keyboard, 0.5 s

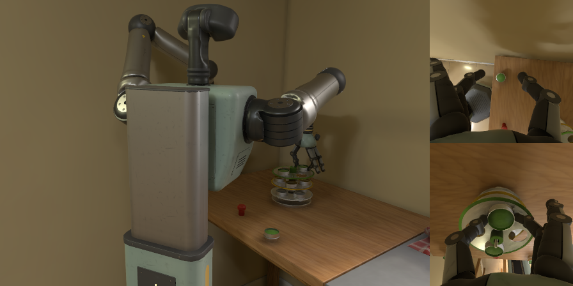R 389 429 1479, -1 100 1, 68 1 -74, 44, tips 0 -33 145, 23 83 143, 0 29 146, -23 88 141. L -109 283 1523, -29 87 40, 81 0 59, 59, tips 0 40 145, 23 -101 131, 0 -38 147, -23 -102 129. Base. Camera 582, 0 22 98, 100 -1 0

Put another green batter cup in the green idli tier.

R> d1 f2 k1 x14 thumb 0 -8 2 middle 0 11 3
